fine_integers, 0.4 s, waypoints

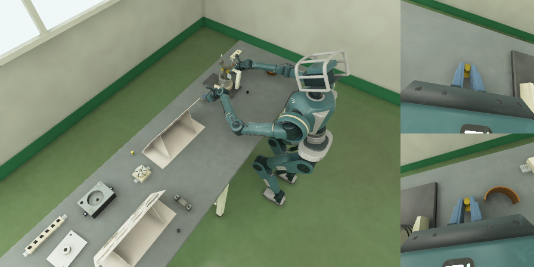R 729 -244 24, 77 -1 -64, -2 -100 0, 14. L 722 117 25, 76 2 -65, 3 -100 1, 14. Base. Camera -46 1217 1409, 35 -47 -81, -82 -58 -1
72912,-24399,2381,28414,-256,13304,1419,72187,11738,2476,-28467,-510,-13192,1440,0,0,0

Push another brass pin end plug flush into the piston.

72544,-24615,6888,28523,-439,13138,787,71969,12177,6948,-28616,-728,-13054,817,-5,1,-2
